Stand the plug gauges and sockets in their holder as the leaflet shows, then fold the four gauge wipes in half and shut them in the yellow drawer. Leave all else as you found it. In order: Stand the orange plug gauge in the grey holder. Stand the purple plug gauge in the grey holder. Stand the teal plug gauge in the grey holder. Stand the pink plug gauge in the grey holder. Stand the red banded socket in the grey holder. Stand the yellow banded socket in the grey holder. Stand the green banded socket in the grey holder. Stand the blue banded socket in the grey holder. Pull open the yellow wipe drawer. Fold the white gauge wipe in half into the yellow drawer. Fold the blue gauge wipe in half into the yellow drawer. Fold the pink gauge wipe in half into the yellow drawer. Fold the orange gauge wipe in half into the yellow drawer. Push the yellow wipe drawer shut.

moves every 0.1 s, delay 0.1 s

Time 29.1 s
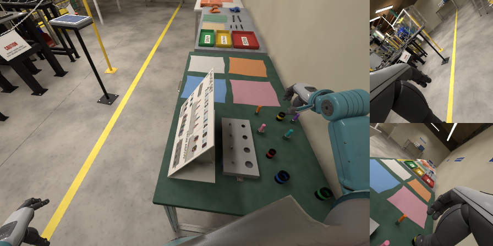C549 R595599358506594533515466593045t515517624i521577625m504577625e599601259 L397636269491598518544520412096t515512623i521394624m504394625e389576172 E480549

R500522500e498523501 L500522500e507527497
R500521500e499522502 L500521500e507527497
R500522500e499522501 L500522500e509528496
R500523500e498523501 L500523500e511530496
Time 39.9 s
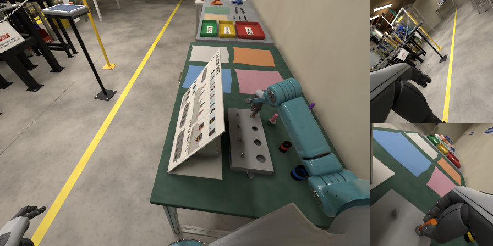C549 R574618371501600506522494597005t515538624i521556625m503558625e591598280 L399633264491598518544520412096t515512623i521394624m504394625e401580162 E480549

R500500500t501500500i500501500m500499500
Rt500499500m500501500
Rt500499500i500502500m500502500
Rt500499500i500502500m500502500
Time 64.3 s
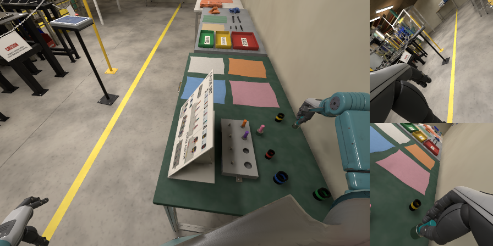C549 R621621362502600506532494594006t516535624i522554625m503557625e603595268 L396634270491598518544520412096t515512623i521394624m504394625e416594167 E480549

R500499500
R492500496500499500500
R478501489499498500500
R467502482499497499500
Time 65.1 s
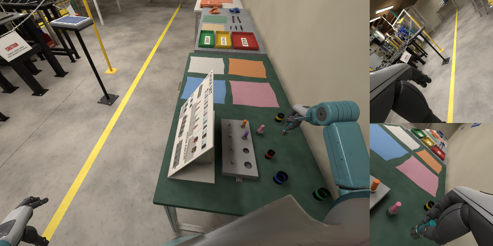C549 R602623352502600506526494596006t516535624i522554625m503557625e597601257 L396634270491598518544520412096t515512623i521394624m504394625e416594167 E480549

R464503481499497500500
R465504484499496500500
R467506489500496501500
R469508493500497501500
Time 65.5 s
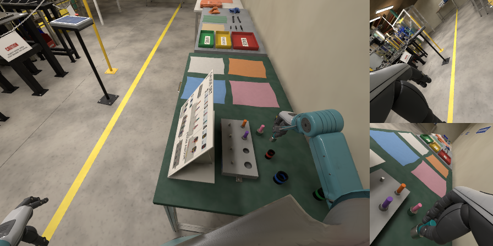C549 R588625345502600506521494598005t516535624i522554625m503557625e592604252 L396634270491598518544520412096t515512623i521394624m504394625e416594167 E480549

R469508494500497500500
R469507494500496500500
R469507494499496501500
R472508495
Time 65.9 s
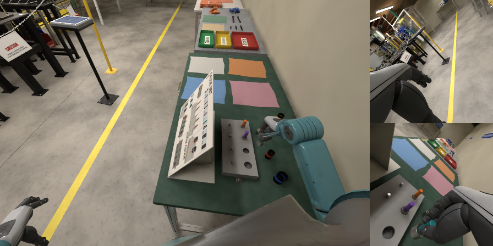C549 R575628342501600506516494599005t516535624i522554625m503557625e587607250 L396634270491598518544520412096t515512623i521394624m504394625e416594167 E480549

R477511498500499500500
R484510499
hold
R499501500
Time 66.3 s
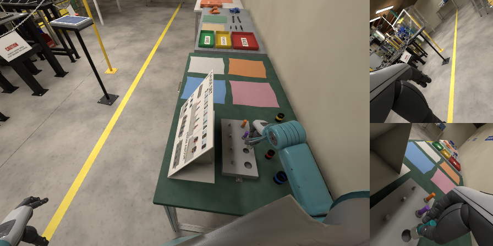C549 R568632342501600506515494599005t516535624i522554625m503557625e583609249 L396634270491598518544520412096t515512623i521394624m504394625e416594167 E480549

hold
hold
R499509500
R497517501
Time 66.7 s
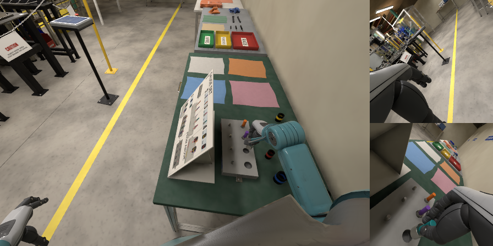C549 R568633342501600506515494599005t516535624i522554625m503557625e582609249 L396634270491598518544520412096t515512623i521394624m504394625e416594167 E480549

R497517500
R499512500
R501508500
R500505500
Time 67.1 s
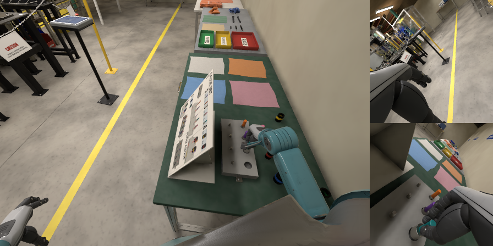C549 R567639342501600505515494599005t516535624i522554625m503557625e581609247 L396634270491598518544520412096t515512623i521394624m504394625e416594167 E480549

R500503500
R500503500
R500503500
R500503500
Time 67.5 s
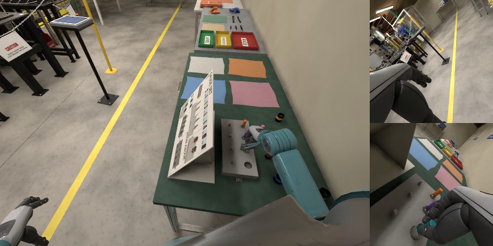C549 R567640342501600506515494599005t516535624i522554625m503557625e581609246 L396634270491598518544520412096t515512623i521394624m504394625e416594167 E480549

R500502500
hold
hold
R500502500
R500504500
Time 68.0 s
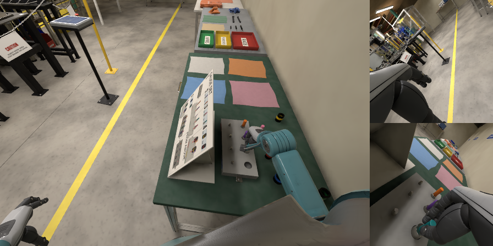C549 R567641342501600506515494599005t516535624i522554625m503557625e581609246 L396634270491598518544520412096t515512623i521394624m504394625e416594167 E480549

R500504500
R500504500
R500505500
R500504500
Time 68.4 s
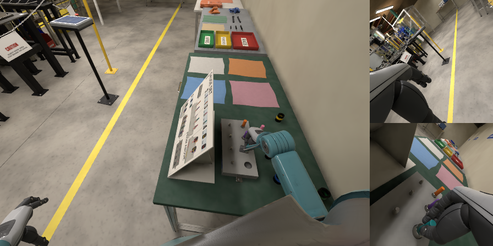C549 R567643342501600506515494599005t516535624i522554625m503557625e580609246 L396634270491598518544520412096t515512623i521394624m504394625e416594167 E480549

R500502500
R500502499
hold
Rt501508497i499495498m501495498
